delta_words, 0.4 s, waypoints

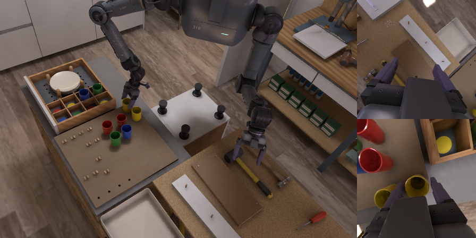R -155 1358 1186, -28 94 -18, -53 1 85, 72. L 418 1087 672, -12 87 -49, -97 0 22, 94. Camera 1443, 9 78 62, 99 -11 0

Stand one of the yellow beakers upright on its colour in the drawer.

R right 0 tipaway 0 close 22 L right 0
